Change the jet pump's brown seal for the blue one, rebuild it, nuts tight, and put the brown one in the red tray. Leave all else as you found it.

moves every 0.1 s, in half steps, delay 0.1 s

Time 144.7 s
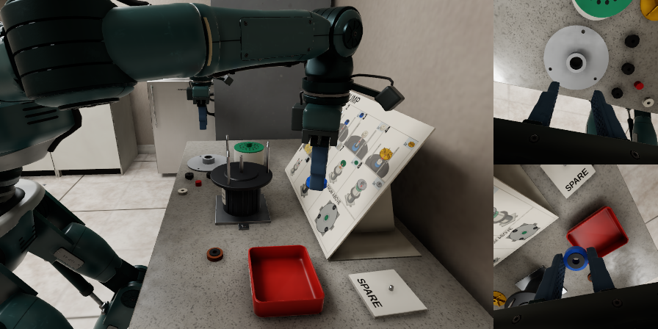C524 R526558359500600500471500404030e463506318 L464572484500600500508500400044e403512527

R443486597499480501500
R443490597500480503500
R444496598501480501500e504484544
R444498598500480500500
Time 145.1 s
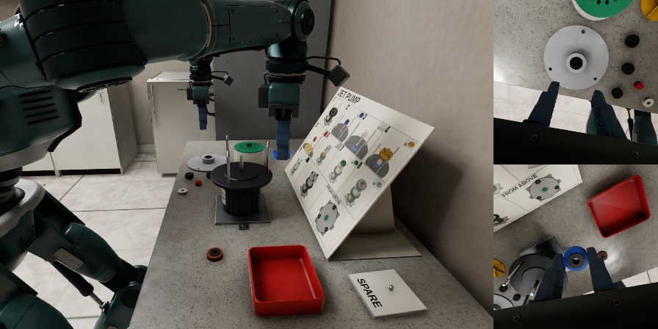C524 R514555380500600500486500401030e464504324 L464572484500600500508500400044e403512527

R444498598500480500500
R446500596500480500500
R448500588500482500500
R456502573501486501500
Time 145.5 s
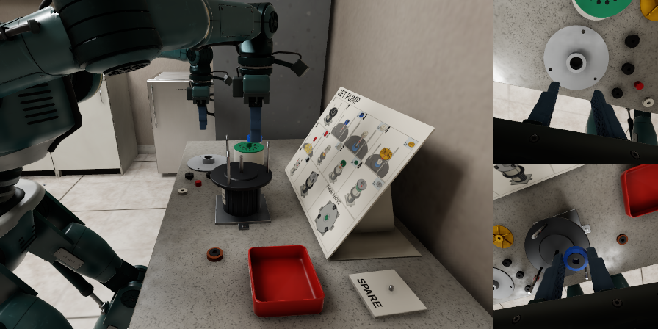C524 R502554401500600500501500400030e465501336 L464572484500600500508500400044e403512527

R475500542503492500500
R492500515
hold
hold
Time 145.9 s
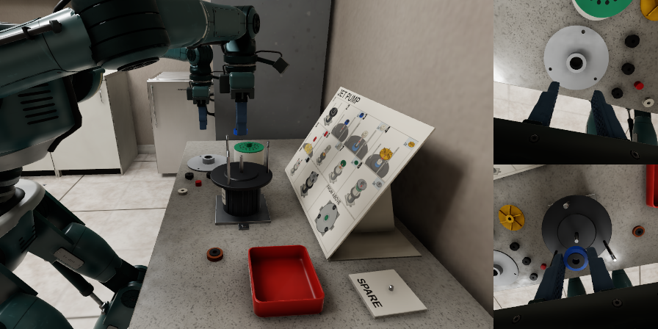C524 R496554411500600501508501400030e464501343 L464572484500600500508500400044e403512527

hold
hold
R501500499
R503500500
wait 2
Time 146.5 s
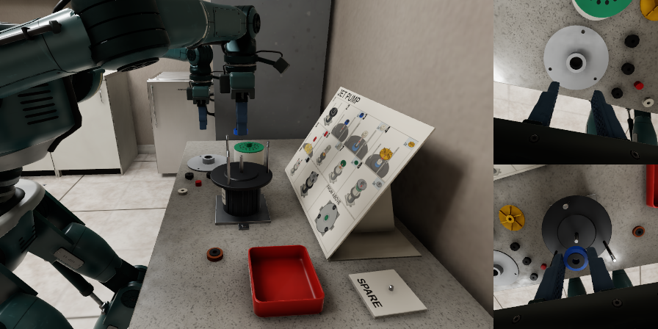C524 R496554411500600501508501400030e464501343 L464572484500600500508500400044e403512527

hold
R499528499
R499556499
R500562500
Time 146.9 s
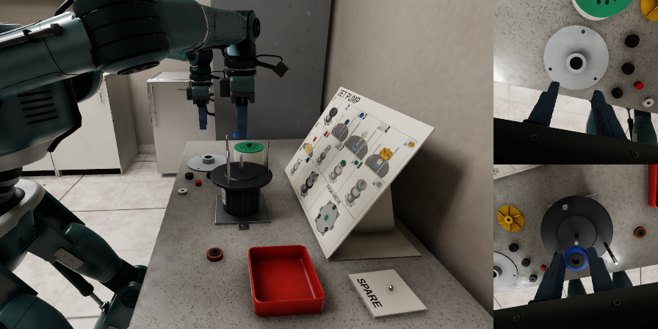C524 R496560411500600501508501400030e465504342 L464572484500600500508500400044e403512527

R500550500
R500534500
R500524500
R500526500
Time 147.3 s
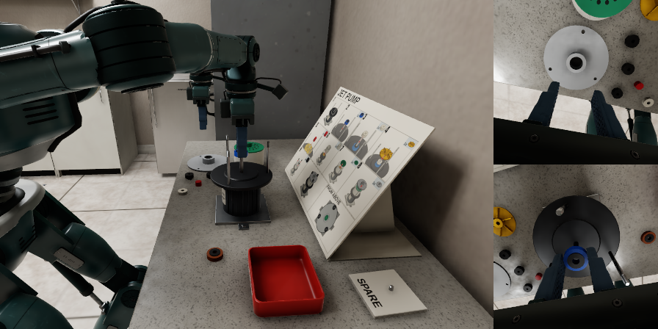C524 R496568411500600501508501400030e466508342 L464572484500600500508500400044e403512527

R500532500
R500528500
R499524499
hold
